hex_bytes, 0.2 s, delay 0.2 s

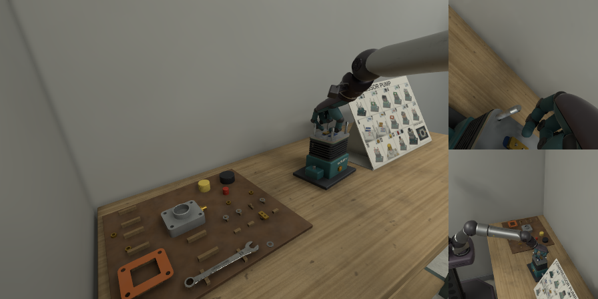R 321 264 692, 14 99 6, -50 2 86, 9, tips 18 29 107, 19 63 108, 6 44 63, -10 42 56, -22 42 51. Base. Camera 417, -3 40 92, 100 9 0

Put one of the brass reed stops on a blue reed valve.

7E87F5732800800800E6C8008008007F48137FF8007F38418037FA8397FC7F380D800800800
